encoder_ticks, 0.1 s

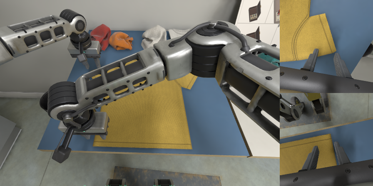R joints 79 -14 -105 93 -101 79 -69, 252 141 106, 0 0 -100, 2 100 0, 41. L joints 74 31 -85 67 76 -77 35, 565 211 107, 9 0 -100, 2 100 0, 41. Torso joints 440. Base. Head 0 55. Camera 112 0 542, 57 0 -82, 0 -100 0
2952,1885,854,3104,897,2942,1258,41,2887,2406,1083,2807,2910,1168,2446,41,440,0,0,2048,2048,2674

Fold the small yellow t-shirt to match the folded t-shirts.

2948,1880,848,3097,896,2943,1257,41,2882,2404,1083,2804,2908,1173,2444,41,440,0,0,2048,2048,2674
